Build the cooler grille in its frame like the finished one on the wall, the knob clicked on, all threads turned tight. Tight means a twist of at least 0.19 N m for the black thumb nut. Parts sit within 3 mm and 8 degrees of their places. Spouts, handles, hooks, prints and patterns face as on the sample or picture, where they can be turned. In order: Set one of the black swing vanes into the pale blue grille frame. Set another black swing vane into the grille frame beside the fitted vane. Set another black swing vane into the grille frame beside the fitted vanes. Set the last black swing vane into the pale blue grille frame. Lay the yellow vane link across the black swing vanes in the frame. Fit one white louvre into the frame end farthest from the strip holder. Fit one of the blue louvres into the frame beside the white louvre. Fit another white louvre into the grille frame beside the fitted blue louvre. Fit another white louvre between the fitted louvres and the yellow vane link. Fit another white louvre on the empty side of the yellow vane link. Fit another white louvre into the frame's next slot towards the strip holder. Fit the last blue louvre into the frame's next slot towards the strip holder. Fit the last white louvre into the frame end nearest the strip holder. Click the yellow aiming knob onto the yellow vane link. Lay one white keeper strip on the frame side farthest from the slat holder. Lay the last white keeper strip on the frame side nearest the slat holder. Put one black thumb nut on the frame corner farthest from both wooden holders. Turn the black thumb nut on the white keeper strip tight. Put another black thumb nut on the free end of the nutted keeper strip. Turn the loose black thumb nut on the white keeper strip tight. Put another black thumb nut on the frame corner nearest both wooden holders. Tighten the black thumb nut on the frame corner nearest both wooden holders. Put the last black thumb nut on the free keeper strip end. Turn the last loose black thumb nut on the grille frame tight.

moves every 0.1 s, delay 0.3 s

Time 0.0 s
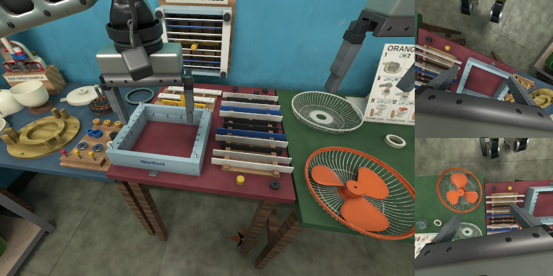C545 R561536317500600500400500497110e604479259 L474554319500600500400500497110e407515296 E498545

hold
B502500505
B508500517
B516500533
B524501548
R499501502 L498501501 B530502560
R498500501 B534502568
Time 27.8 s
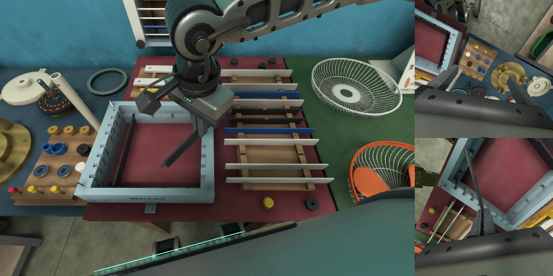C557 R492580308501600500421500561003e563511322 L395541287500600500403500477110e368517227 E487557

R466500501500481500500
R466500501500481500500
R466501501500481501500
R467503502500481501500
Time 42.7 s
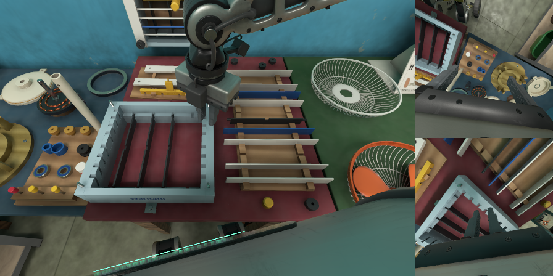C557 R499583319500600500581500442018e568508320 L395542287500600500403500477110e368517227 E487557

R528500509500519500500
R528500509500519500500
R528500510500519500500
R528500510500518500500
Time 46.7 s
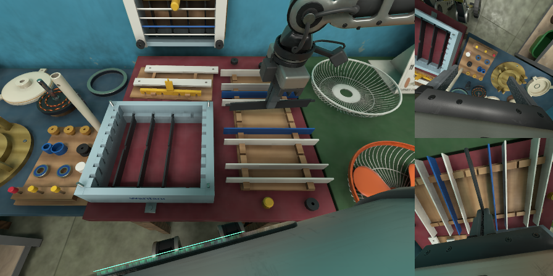C557 R535583331500600500510500400003e600511304 L395541287500600500403500477110e368517228 E487557

R477500490500481501500
R477500490500481500500
R478500491500481500500
R478501490500481500500
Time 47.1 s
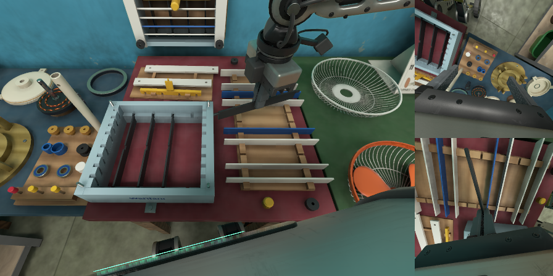C557 R526580327500600500537500407003e593508308 L395541287500600500403500477110e368517228 E487557

R478500490500481501500
R477500490500481501500
R478500490500481500500
R478500490500481500500
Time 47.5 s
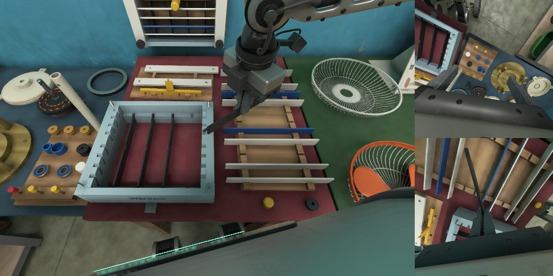C557 R516580323501600500561500421003e585507313 L395541287500600500403500477110e368517228 E487557

R478500491500481500500e477497508
R478500491500481500500e476496507
R478500490500481500500
R478500490500481500500
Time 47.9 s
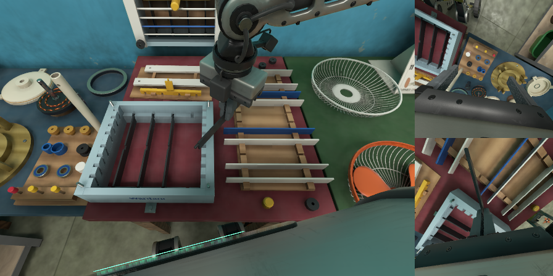C557 R507580318500600500581500442003e577507317 L395541287500600500403500477110e368517228 E487557

R477500491500481501500
R478501491500481501500
R478503490500482500500
R480507491500483500500
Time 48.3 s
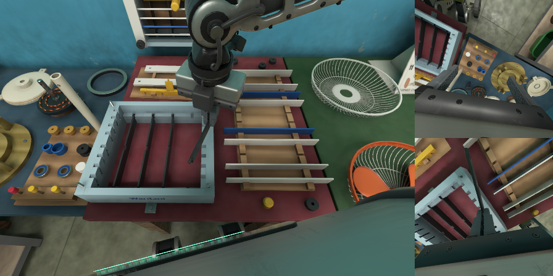C557 R498580314501600500594499467003e567506320 L395542287500600500403500477110e368517227 E487557

R486515494500488500500
R493522497500494500500
R497521499500498500500
R499517499
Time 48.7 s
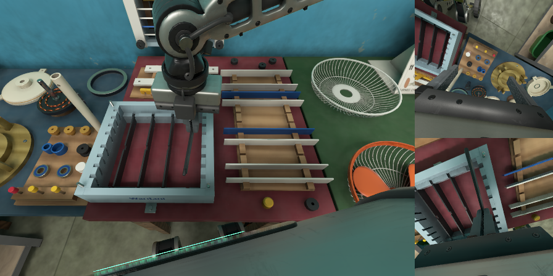C557 R488582310500600500600500493003e557508322 L395542287500600500403500477110e368517228 E487557

R500511500
R501506500
R501503501
R500501500
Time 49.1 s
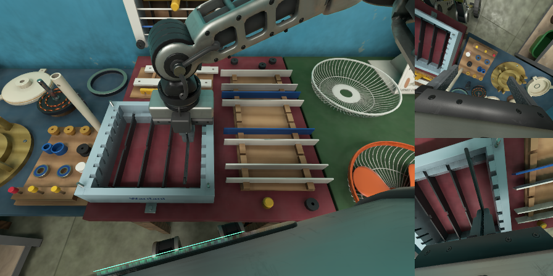C557 R486590310501600500600499499003e553513323 L395542287500600500403500477110e368517227 E487557

R500500500
hold
R500501500500499500500
R500505500
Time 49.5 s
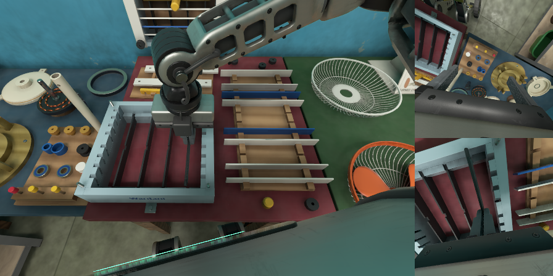C557 R486592310500600500600500499003e553514323 L395542287500600500403500477110e368517227 E487557

R500510500
R500514500
R500517500
R500517499
R500516499
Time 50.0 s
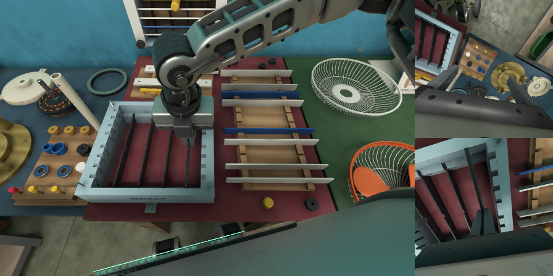C557 R486594310501600500600499500003e553515323 L395542287500600500403500477110e368517227 E487557

R500512500e496504500
R500509501
R500504501
hold
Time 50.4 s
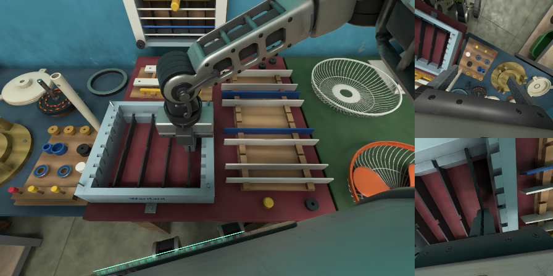C557 R486601309501600500600499500003e552519324 L395542287500600500403500477110e368517227 E487557

hold
R500501500500499500510
hold
hold
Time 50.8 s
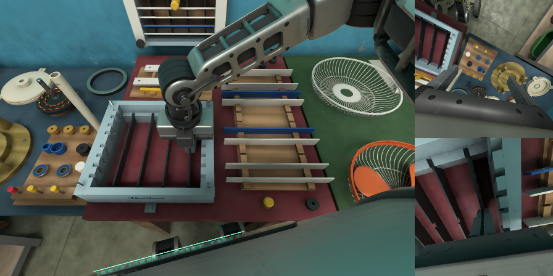C557 R486603310500600500600500500003e551519324 L395541287500600500403500477110e368517228 E487557

hold
R500498499
R500492500
R500484500
R500471501
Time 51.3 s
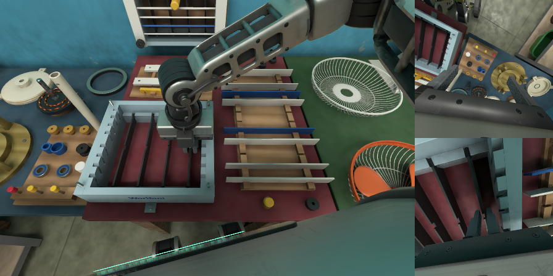C557 R486603310500600500600500500013e551519324 L395541287500600500403500477110e368517228 E487557

R499460504
R494460517500501500500
R489467532500501500531
R484480544499501500500
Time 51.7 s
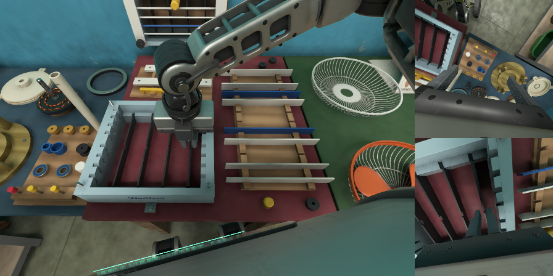C557 R486594310500600500600500500013e552515323 L395541287500600500403500477110e368517228 E487557

R482491550499502500500
R482498552500502500500
R482499552
R481500552501501500500
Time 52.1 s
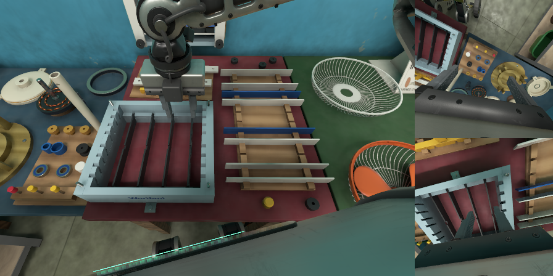C557 R481582324500600499600500499044e552510322 L395541287500600500403500477110e368517228 E487557

R481501552501502500500
R483503548
R485505543
R489507532501501500500
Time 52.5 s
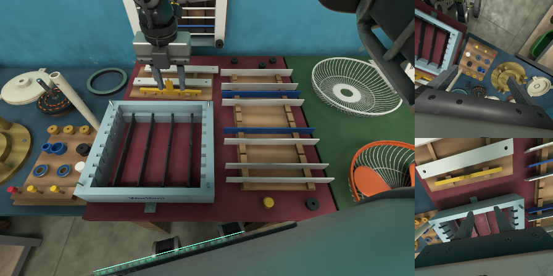C557 R473581346500600499600500496044e542514323 L395541287500600500403500477110e368517228 E487557

R493509519
R496507510
hold
hold
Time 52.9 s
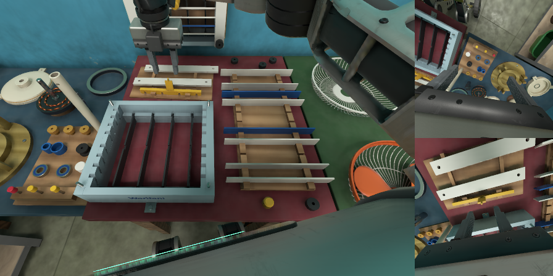C557 R468583362500600499600500495044e527520320 L395541287500600500403500477110e368517228 E487557

hold
R500505500
R500510500
R500517500
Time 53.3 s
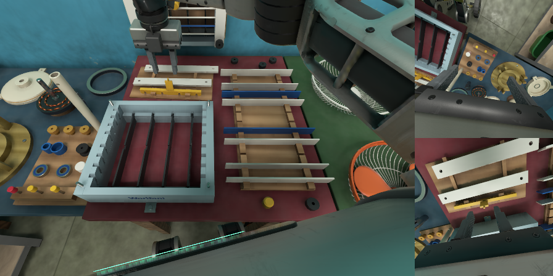C557 R467584364500600500600500495044e523522318 L395541287500600500403500477110e368517228 E487557

R500522501
R500523501
R500521500
R500515500
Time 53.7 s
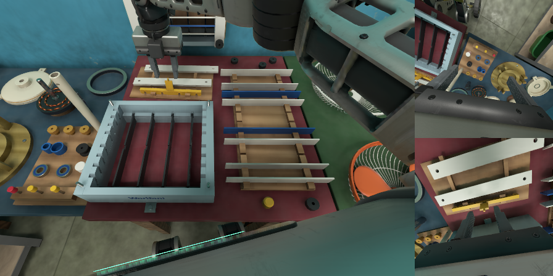C557 R467589364500600500600500495044e523524318 L395541287500600500403500477110e368517228 E487557

R500509500500500501460
R500503500500500501460
R500501500500501500471
hold
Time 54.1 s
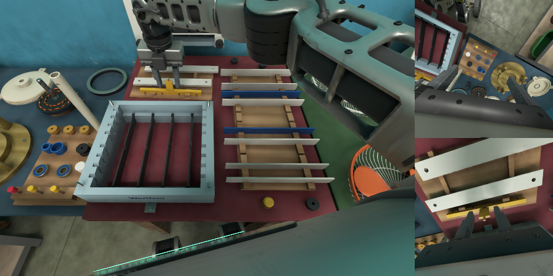C557 R467597364500600500600500495043e521529317 L395541287500600500403500477110e368517228 E487557

hold
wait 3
R500494500
R500485500
R500471499
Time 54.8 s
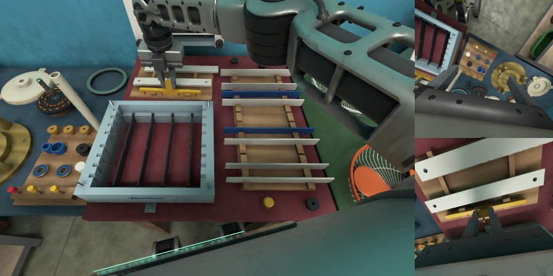C557 R467598364500600500600500494021e521530317 L395541287500600500403500477110e368517228 E487557

R500461495499499500500
R500458483498499500500
R499462470496499500500e521471505
R499473458495499500500
